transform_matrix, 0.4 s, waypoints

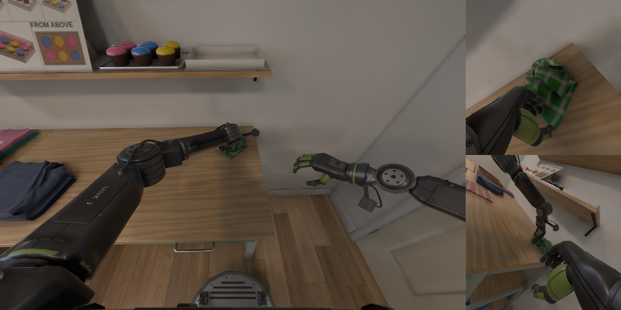R 430 -248 989, 28 31 -91, 59 68 42, 48, tips 15 15 124, 21 78 126, 4 78 125, -12 79 122, -27 80 109. L 651 15 891, 2 0 -100, -96 -26 -2, 32, tips 15 -23 124, 21 -70 125, 4 -70 125, -12 -71 122, -28 -72 109. Base. Head 0 46. Camera 104 -2 1432, 70 0 -72, 0 -100 0
right matrix: -0.752 0.594 0.285 0.430 0.659 0.685 0.312 -0.248 -0.009 0.422 -0.906 0.989; gripper: 0.048; thumb: 0.015 0.015 0.124; index: 0.021 0.078 0.126; middle: 0.004 0.078 0.125; ring: -0.012 0.079 0.122; little: -0.027 0.080 0.109
left matrix: 0.263 -0.965 0.017 0.651 -0.965 -0.263 -0.001 0.015 0.006 -0.016 -1.000 0.891; gripper: 0.032; thumb: 0.015 -0.023 0.124; index: 0.021 -0.070 0.125; middle: 0.004 -0.070 0.125; ring: -0.012 -0.071 0.122; little: -0.028 -0.072 0.109
base: 0.000 0.000 0.000
head: 0.001 0.799

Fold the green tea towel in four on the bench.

right matrix: -0.752 0.594 0.285 0.430 0.659 0.684 0.312 -0.248 -0.009 0.422 -0.906 0.989; gripper: 0.047; ring: -0.012 0.078 0.122
left matrix: 0.364 -0.931 0.004 0.652 -0.931 -0.364 0.009 0.015 -0.007 -0.007 -1.000 0.887
